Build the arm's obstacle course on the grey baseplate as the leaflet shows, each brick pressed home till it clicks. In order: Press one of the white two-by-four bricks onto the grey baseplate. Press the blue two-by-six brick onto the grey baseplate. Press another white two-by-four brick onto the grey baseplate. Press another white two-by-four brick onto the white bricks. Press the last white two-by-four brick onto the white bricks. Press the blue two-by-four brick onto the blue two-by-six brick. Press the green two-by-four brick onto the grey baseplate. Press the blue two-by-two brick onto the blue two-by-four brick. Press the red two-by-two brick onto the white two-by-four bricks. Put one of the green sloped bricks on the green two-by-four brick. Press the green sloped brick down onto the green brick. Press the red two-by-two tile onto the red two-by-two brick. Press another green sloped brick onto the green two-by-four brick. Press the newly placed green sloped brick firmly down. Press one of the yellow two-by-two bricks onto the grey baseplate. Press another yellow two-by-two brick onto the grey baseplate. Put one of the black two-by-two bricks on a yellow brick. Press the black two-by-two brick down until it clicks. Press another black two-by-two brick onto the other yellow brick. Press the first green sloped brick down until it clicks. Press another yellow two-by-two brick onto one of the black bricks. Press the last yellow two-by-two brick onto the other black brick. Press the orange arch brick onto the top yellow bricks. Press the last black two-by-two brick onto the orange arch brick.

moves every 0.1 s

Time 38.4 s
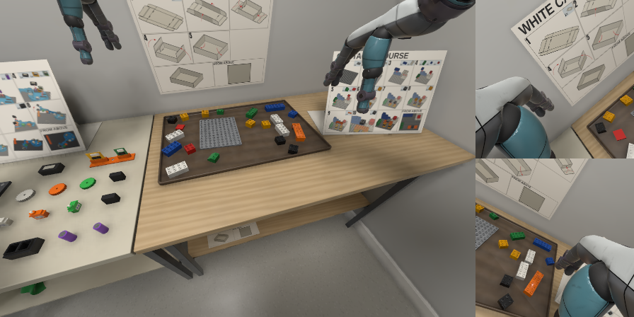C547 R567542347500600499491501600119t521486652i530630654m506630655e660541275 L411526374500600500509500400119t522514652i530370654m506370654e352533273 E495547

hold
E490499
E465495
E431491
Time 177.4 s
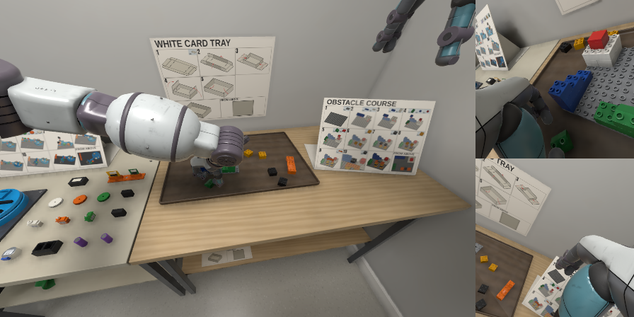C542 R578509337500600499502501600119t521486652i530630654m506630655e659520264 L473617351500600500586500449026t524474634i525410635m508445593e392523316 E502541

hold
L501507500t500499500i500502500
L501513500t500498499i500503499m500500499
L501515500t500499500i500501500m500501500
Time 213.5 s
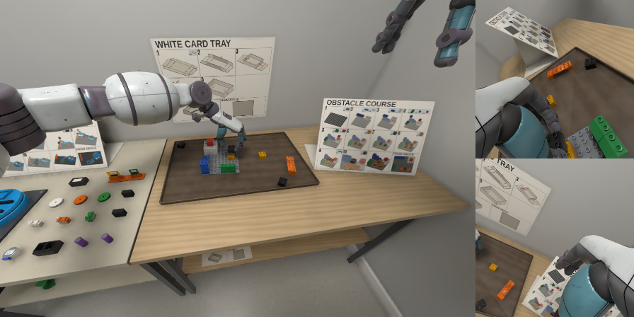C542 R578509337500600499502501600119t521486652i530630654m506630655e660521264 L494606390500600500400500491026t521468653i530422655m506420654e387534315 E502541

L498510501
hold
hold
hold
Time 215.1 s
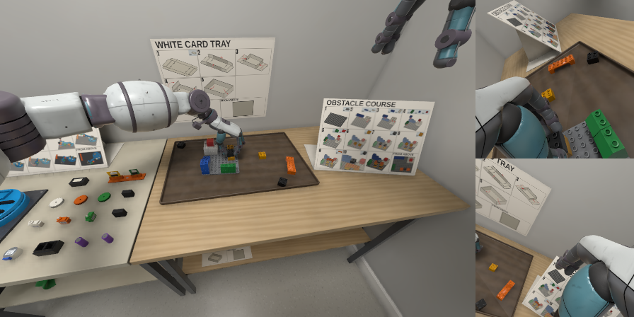C542 R578510337500600499502501600119t521486652i530630654m506630655e660521264 L494611389502600500401502485026t521468653i530423655m506420654e385536314 E502541

L502501501
L502502502
L500505502
L499509501
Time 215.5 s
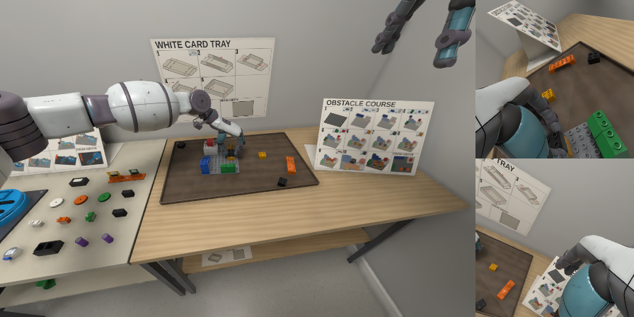C542 R578510337500600499502501600119t521486652i530630654m506630655e660521264 L494611390502600500401502485026t521468653i530423655m506420654e386537314 E502541

L498512500e501502501
L498514500
L499515500
L499514500
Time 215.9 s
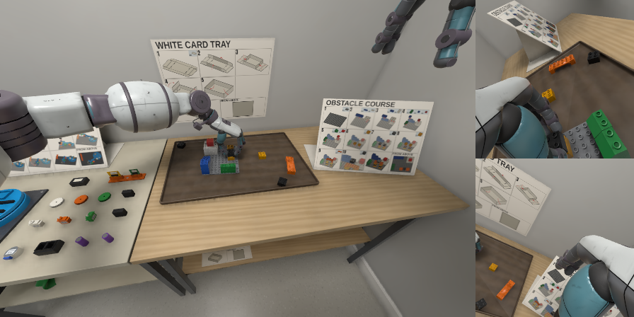C542 R578509337500600499502501600119t521486652i530630654m506630655e659521265 L494612390502600500401502485026t521468653i530423655m506421654e386536315 E502541

L499509500
L498505501
L499504501
hold
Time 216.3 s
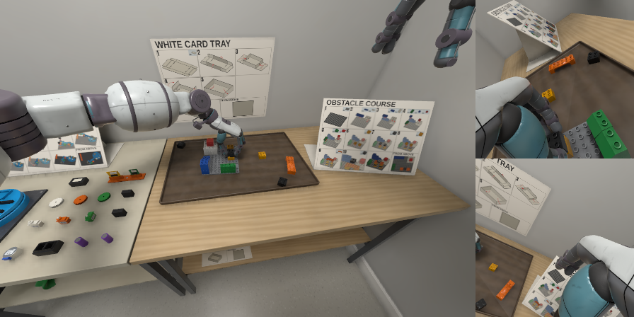C542 R578509337500600499502501600119t521486652i530630654m506630655e659521264 L494611390502600500401502485026t521468653i530423655m506420654e386536314 E502541

L499503500
hold
Lt502479495i499514496m500506498
L499502500t501493499i500505499m500502500
L499500500t500501500i501500500m500499500
Li500500499
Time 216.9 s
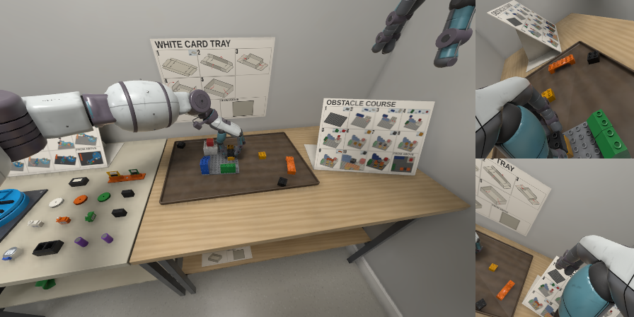C542 R578509337500600499502501600119t521486652i530630654m506630655e659521264 L494611390502600499401502485029t521470653i531421655m506419654e386536314 E502541

Li500499500
Lt500501500m500499500
Lt500503500i500498500m500497500
L500499500t500506500i500492500m500492500
L500496501i500489499
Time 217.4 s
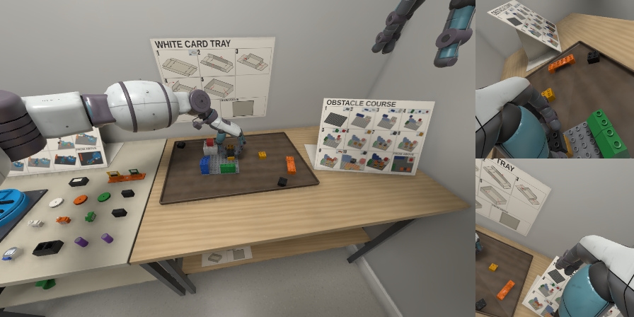C542 R578509337500600499502501600119t521486652i530630654m506630655e660521264 L494611390502600499401502485039t521474653i530415655m506413654e386536314 E502541

L500489501t500502500i500493500
L502483500t500499500m500499500
L508482501501500497500e501494501
L515486504501500495500e505496503
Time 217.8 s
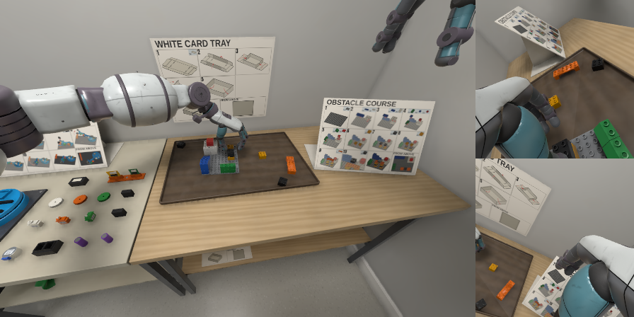C542 R578509337500600499502501600119t521486652i530630654m506630655e659520265 L496605390504600500401504485043t521474653i530410655m506411654e386534314 E502541

L515496504501500496500e505504503
L512505504501500497500e505508503
L506513501e503511502
L502510501e502506501
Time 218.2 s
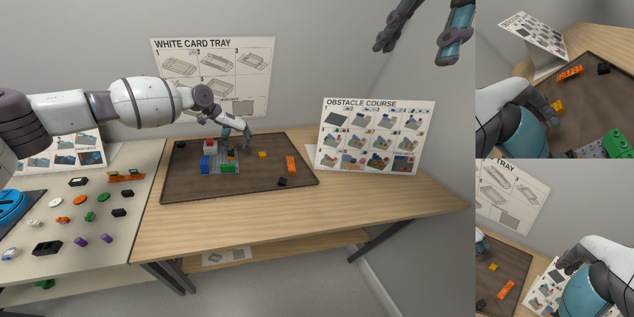C542 R578509337500600499502501600119t521486652i530630654m506630655e659521264 L501606392508600501401508485043t522474653i530410655m506411654e388536315 E502541

L500511500e499505499
L500514500500500499500e500507500
L500518500t499500500
L500521500t501500501
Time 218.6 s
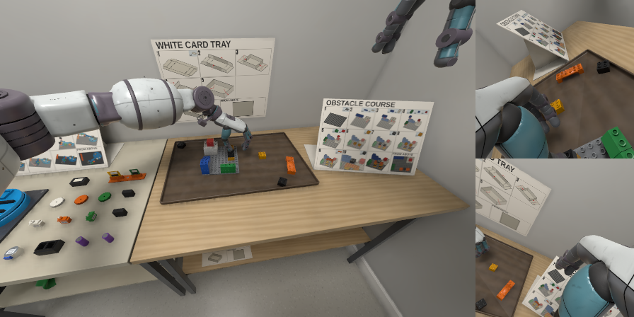C542 R578509337500600499502501600119t521486652i530630654m506630655e660521265 L501607392507600502401508485042t520473652i530410655m506411654e389537316 E502541

L500521500
hold
L501513500
L500505500t502501501
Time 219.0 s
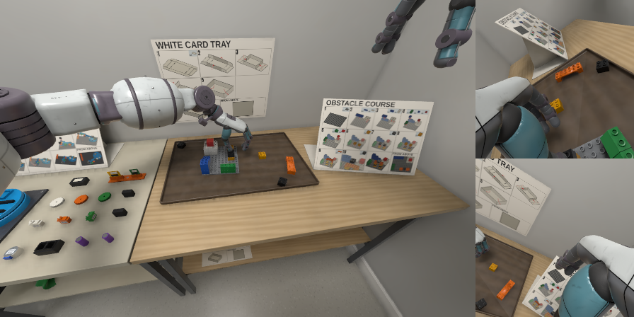C542 R578509337500600499502501600119t521486652i530630654m506630655e660521265 L501607392506600501401506485042t520473653i530410655m506411654e389536316 E502541

L500497500t502501501
L500490500e495497497
L500489499
hold
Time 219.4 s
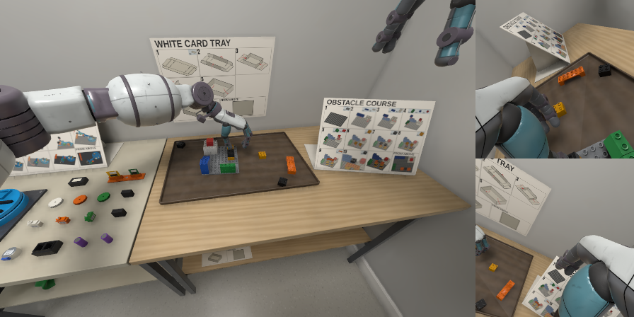C542 R578509337500600499502501600119t521486652i530630654m506630655e659520265 L501603392508600501402508485043t522474654i530410655m506411654e388535315 E502541

Lt499500500
hold
hold
hold
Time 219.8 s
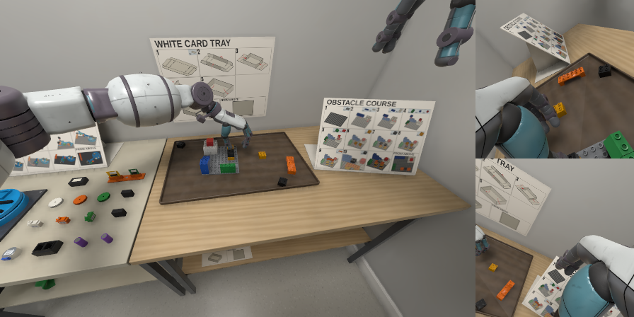C542 R578509337500600499502501600119t521486652i530630654m506630655e659520264 L501604391509600501402509485043t521474654i530410655m506411654e388535315 E502541

L502491498500501500500
L506484495500502500500
L517483486500506501500
L527488477500510502500e512491506
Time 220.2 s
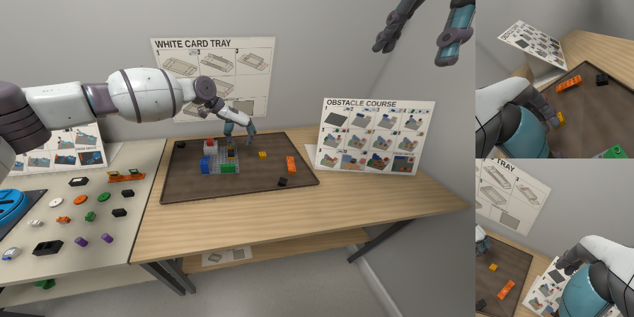C542 R578509337500600499502501600119t521486652i530630654m506630655e660520265 L506598387508600501401508491043t521474654i530410655m506411654e389533316 E502541

L535492470500513502500e519492510
L539496467500514502500e522495511
L541499466500515503500e527499513
L540500466500515503500e529498513
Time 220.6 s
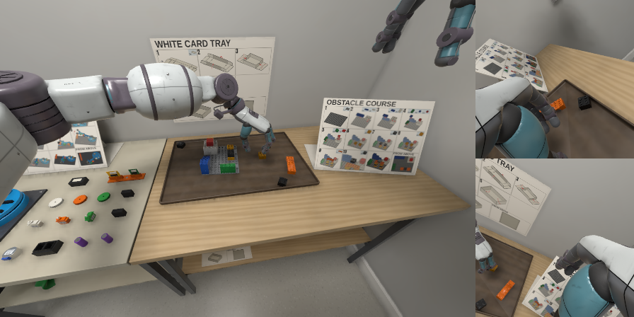C542 R578509337500600499502501600119t521486652i530630654m506630655e659520264 L522596373504600500401504512043t521474654i530410655m506411654e398531320 E502541

L540501466500515502500e529498512
L540501466500515502500e531501512
L540508466500515502500e533506512
L537515468500514502500e534506511
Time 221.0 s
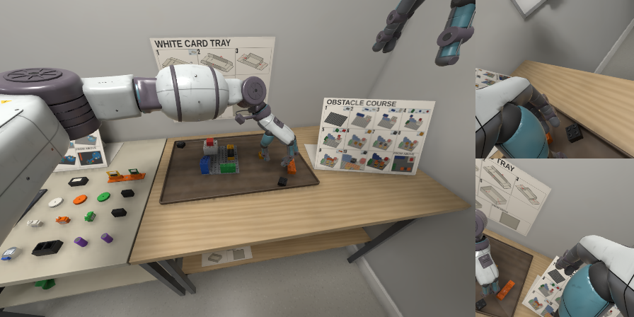C542 R578509337500600499502501600119t521486652i530630654m506630655e659520265 L539598359501600500406501534043t521474654i530410655m506411654e411531325 E502541

L529525476500511501500e527511508
L519531484500507501500e518517505
L509530491e510518503
L503522497500501500500e504512501
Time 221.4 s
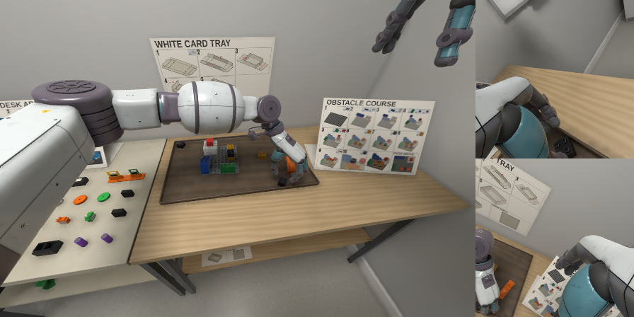C542 R578509337500600499502501600119t521486652i530630654m506630655e659521264 L546609353499600500409499542043t521474654i530410655m506411654e420537328 E502541

L500512500e500506500
Le500502500
hold
hold
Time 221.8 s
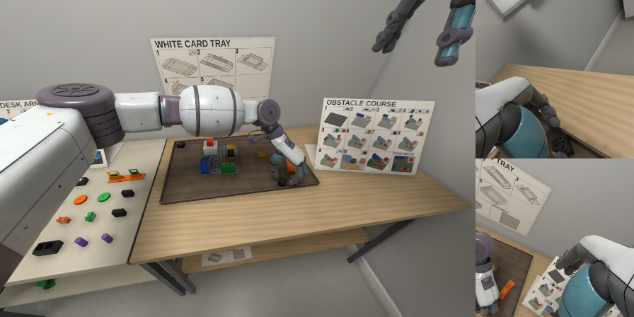C542 R578509337500600499502501600119t521486652i530630654m506630655e659521264 L546612353500600500409500542043t521474654i530410655m506411654e421538328 E502541

L499506500t500499499i500501499m500501500
L499511500
L500511500t500499500i500501500
L500508500
